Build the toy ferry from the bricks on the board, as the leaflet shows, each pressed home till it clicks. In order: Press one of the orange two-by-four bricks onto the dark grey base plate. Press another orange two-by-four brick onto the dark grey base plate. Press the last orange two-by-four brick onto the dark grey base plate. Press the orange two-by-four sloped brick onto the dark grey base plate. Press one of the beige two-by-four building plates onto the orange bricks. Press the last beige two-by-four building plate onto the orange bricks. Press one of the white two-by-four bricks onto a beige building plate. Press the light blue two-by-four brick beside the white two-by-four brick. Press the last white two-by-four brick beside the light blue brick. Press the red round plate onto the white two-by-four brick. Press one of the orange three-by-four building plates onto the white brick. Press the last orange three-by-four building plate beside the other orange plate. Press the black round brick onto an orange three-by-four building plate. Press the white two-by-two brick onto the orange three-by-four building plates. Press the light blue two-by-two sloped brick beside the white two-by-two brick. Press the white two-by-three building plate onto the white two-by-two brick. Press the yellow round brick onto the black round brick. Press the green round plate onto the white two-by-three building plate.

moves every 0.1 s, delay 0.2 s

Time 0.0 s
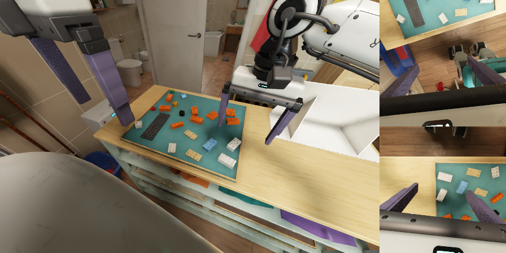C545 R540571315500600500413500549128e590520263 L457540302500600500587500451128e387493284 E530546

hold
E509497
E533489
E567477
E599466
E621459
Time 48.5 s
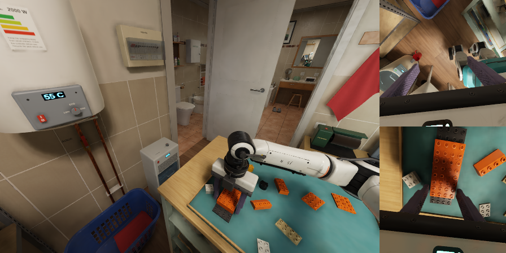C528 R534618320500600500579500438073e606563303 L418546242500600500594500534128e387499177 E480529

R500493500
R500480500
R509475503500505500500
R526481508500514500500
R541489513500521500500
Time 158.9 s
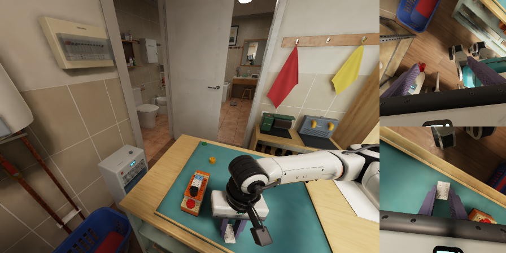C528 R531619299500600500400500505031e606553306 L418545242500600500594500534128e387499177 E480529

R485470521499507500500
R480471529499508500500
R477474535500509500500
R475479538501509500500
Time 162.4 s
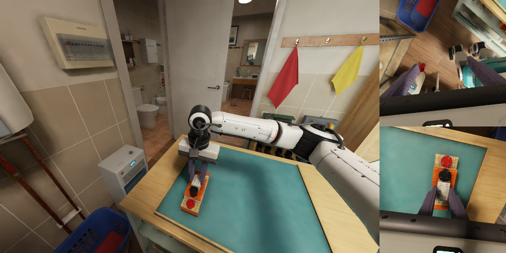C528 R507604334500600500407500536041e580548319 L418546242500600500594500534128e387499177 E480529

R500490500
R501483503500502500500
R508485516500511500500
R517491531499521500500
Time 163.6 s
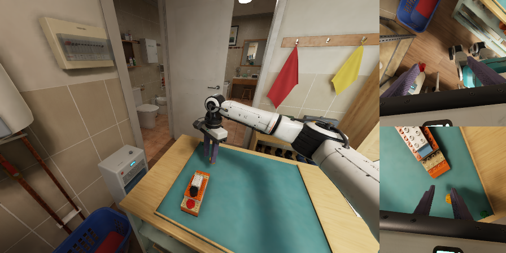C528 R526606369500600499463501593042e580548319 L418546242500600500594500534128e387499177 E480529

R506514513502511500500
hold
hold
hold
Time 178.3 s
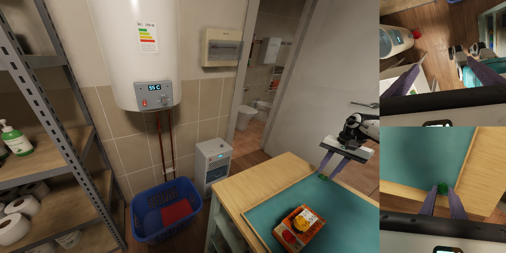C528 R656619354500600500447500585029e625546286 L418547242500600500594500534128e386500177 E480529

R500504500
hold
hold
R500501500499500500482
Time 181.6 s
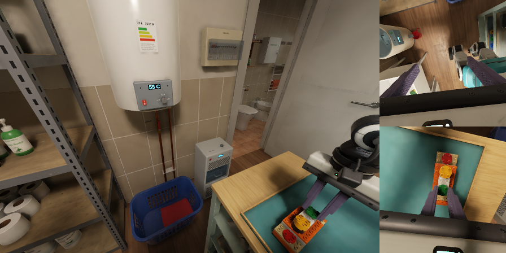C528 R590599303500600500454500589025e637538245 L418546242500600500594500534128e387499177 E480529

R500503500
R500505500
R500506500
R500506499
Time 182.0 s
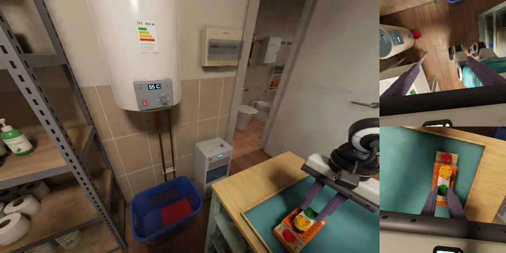C528 R590601304500600500454500589025e637538245 L418546242500600500594500534128e387499177 E480529

R500508500
hold
hold
R500503500
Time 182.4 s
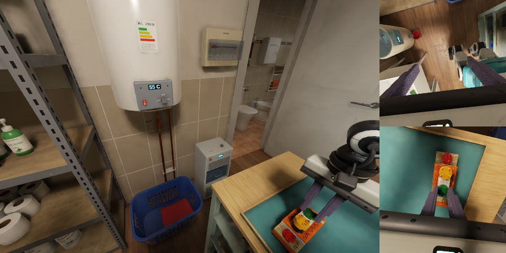C528 R590601304500600500454500589025e637538245 L418546242500600500594500534128e387500177 E480529

R500500499
hold
hold
R500500500
hold
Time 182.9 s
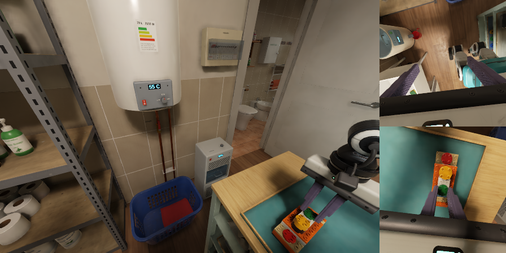C528 R590601303500600500454500589025e637537245 L418546242500600500594500534128e387499177 E480529

R500500500500500501536
hold
hold
hold
hold
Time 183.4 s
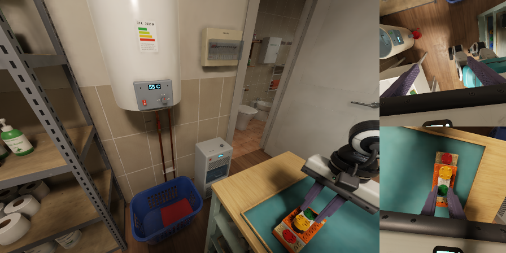C528 R590601303500600500454500589046e637537244 L418546242500600500594500534128e387499177 E480529

hold
R500498500
R500491500
R499482502500501500500
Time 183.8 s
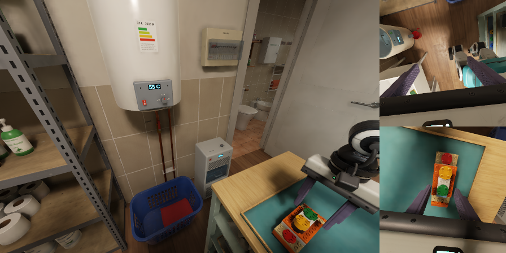C528 R590601303500600500454500589061e637537244 L418546242500600500594500534128e387499177 E480529

R495473508500505499500
R489467516499509500500
R483466526499512500500
R478468534500513500500
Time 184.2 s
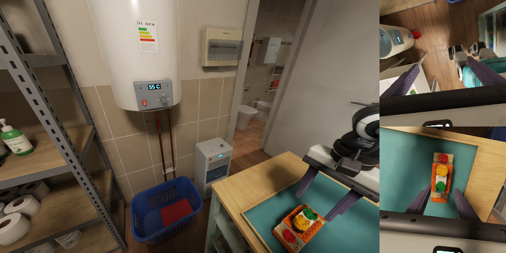C528 R588590307500600500460500592061e636538252 L418546242500600500594500534128e387499177 E480529

R474474539500513500500
R473482540500513500500
R476493536500511500500
R482502528500509500500
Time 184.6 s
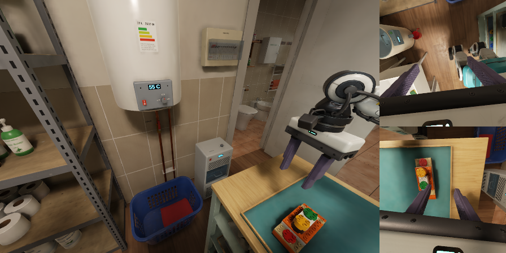C528 R577578323500600499479501598061e629540278 L418546242500600500594500534128e387499177 E480529

R490504515
R497502505501501500500
R500500501
hold
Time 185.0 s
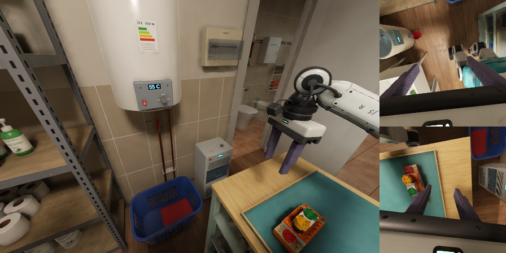C528 R572579331500600499487501599061e625541286 L418546242500600500594500534128e387499177 E480529

hold
hold
hold
hold
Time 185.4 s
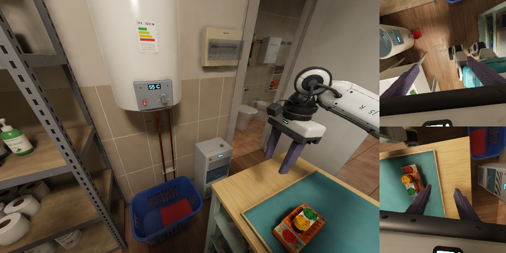C528 R572579331500600500487500599061e625541286 L418546242500600500594500534128e387499177 E480529

hold
hold
hold
hold
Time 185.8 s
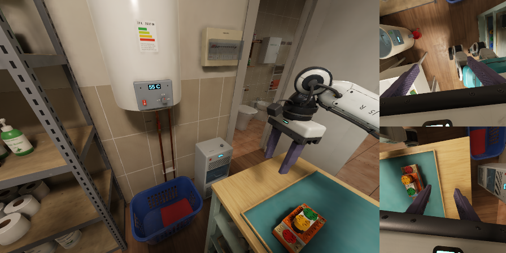C528 R572579331500600500487500599061e625541286 L418546242500600500594500534128e387499177 E480529

done
